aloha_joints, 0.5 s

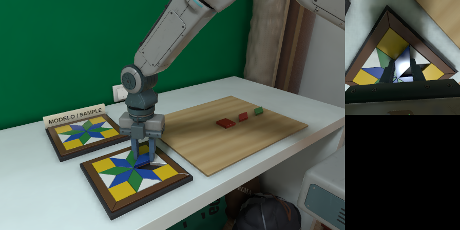R joints -50 56 -18 85 22 43 68, 523 359 33, 0 0 -100, -71 -70 0, 34. Torso joints 480. Base. Camera 14 617 418, 75 -52 -42, -57 -82 0
[-0.865, 0.970, -0.315, 1.491, 0.383, 0.744, 1.183, 0.31, 0.480, 0.000, 0.000, 0.000]

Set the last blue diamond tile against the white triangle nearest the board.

[-0.862, 0.974, -0.312, 1.491, 0.382, 0.739, 1.177, 0.29, 0.480, 0.000, 0.000, 0.000]
